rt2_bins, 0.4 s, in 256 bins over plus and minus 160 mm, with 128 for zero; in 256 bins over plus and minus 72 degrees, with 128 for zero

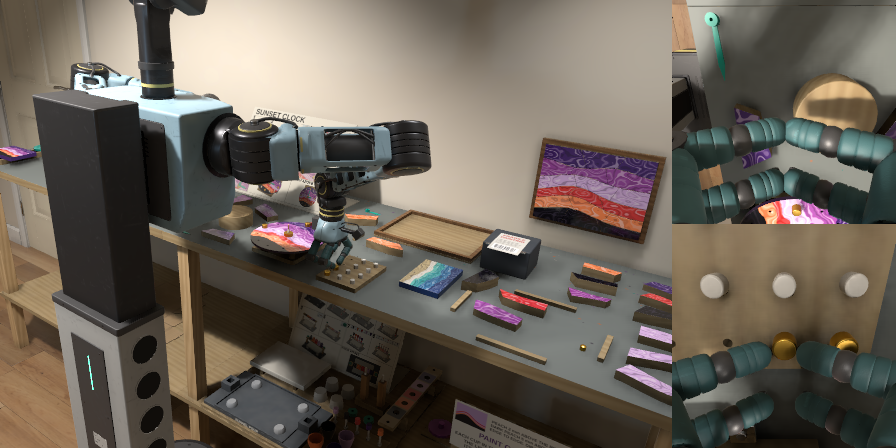R 380 -191 11, 0 0 -100, -100 -1 0, 13, tips 19 -15 109, 19 15 109, -19 15 109, -19 -15 109. L 396 235 126, 0 0 -100, 100 0 0, 0, tips 19 7 109, 19 -6 109, -19 -6 108, -19 7 108. Base. Camera -676 -919 649, 77 52 -38, 57 -82 4

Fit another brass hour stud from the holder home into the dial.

0 128 128 128 128 128 128 246 128 132 128 128 125 128 128 124 128 128 132 128 128 128 128 128 128 128 255 128 129 128 128 128 128 128 128 128 128 128 128 128 128 128
